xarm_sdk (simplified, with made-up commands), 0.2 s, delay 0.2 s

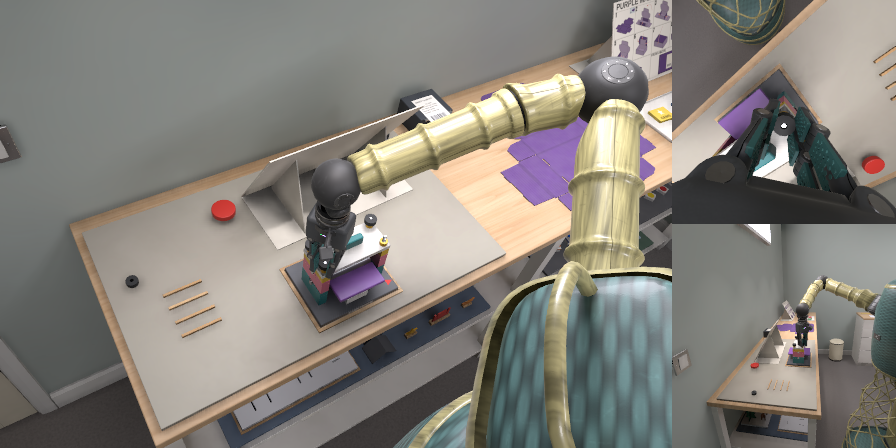R 571 -218 180, 0 0 -100, 90 44 0, 22. Base. Camera 130 248 1097, 43 -46 -78, -65 -76 10
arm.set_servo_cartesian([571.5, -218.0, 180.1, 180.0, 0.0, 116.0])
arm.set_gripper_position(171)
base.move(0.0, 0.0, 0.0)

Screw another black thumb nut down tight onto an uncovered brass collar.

arm.set_servo_cartesian([571.0, -217.9, 179.8, 180.0, -0.1, 67.8])
arm.set_gripper_position(105)
